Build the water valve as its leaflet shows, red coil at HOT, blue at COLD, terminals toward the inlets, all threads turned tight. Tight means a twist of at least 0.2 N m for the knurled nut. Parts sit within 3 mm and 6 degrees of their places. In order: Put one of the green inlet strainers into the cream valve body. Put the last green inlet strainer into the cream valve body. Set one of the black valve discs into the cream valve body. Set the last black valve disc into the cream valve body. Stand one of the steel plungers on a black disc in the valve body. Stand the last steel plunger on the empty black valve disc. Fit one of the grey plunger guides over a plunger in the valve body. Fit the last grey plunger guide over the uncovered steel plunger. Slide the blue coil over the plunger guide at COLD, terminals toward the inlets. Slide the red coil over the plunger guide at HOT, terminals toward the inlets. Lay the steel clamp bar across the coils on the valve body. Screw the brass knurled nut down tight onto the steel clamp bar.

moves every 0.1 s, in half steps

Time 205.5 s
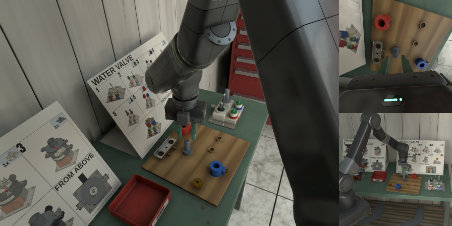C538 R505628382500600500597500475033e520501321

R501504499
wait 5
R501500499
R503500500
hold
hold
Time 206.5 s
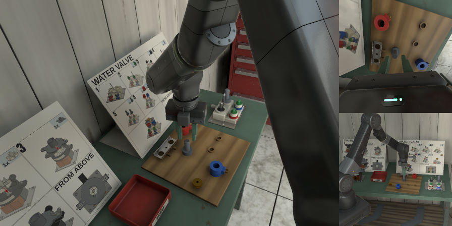C538 R505628382500600500597500475033e520501321

hold
R500508497
R499520499
R500528500
R501528499
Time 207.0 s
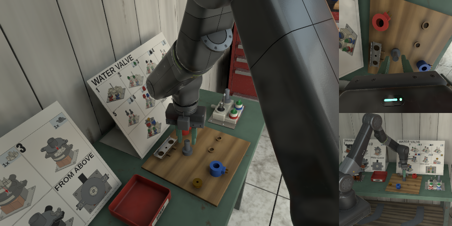C538 R505633382500600500597500475033e519503323

R501522499
R500516497
R501508499
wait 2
R500498497500500500467
hold
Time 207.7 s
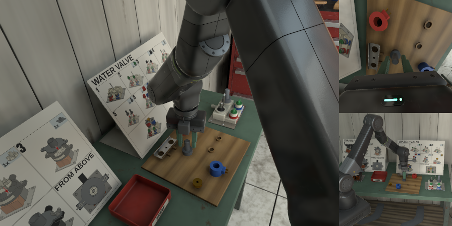C538 R505636382500600500597500475033e518506325

hold
R500498500
hold
hold
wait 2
R501486499
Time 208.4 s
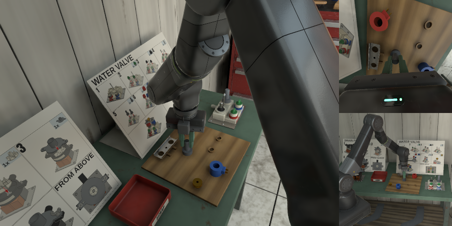C538 R505636382500600500597500475017e517506325

R504470501
R519458520
R536456544
R554458568
R566462588
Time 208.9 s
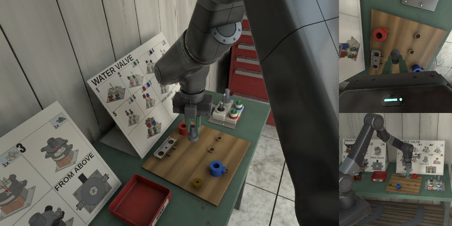C538 R512626391500600500597500475017e524503326

R574466594
R574468594
R572466593
R571468592
R562476581
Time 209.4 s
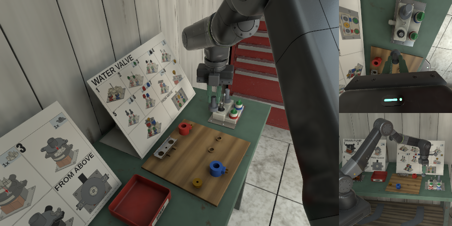C538 R532617418500600500597500475017e535512338

R550486564
R532498540
R515508516
R503510503
R500504500
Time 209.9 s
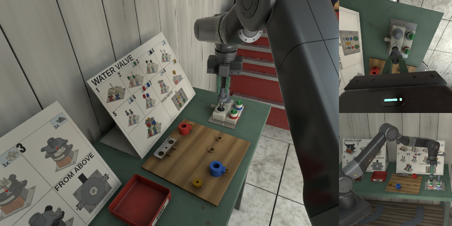C538 R540618428500600500597500475017e539519344

hold
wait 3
R498498496
hold
hold
hold
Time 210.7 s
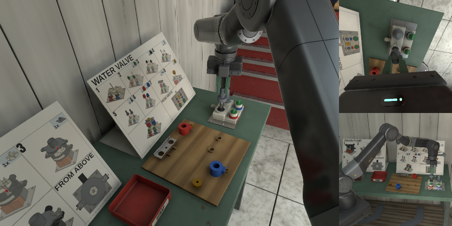C538 R540618428500600500597500475017e539519344

R499504499
R497512497
R497514497
R499514499
R500524497
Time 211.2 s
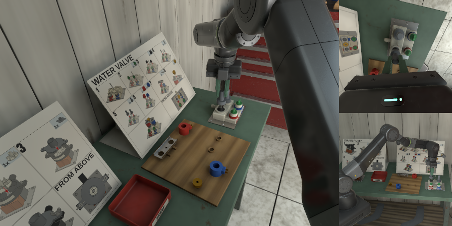C538 R539622428500600500597500475017e539520345

R500534497
R500534497
R501524499
R500512497
R500502497
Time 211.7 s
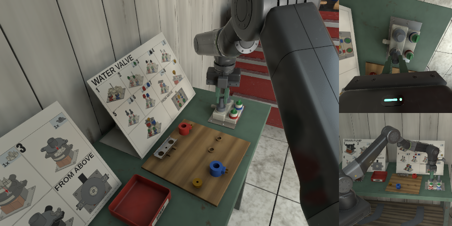C538 R539629428500600500597500475017e538524347

hold
hold
R500498497500500500510
R500498497500500500507
hold
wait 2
